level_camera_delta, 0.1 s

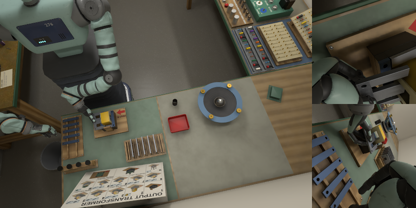R -620 985 231, 10 95 -29, 98 -4 21, 12, tips 13 22 105, 13 57 106, 6 37 63. L -411 1029 317, 65 0 -76, 4 -100 3, 0, tips 11 -30 105, 22 -40 104, 3 -45 104. Base. Camera 1097, -6 93 37, 100 7 0

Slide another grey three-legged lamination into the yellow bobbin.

R500500500500500500501t500500500i500501500m500500499 L509501501500500500499t502485495i495509495m501504498 B500500500
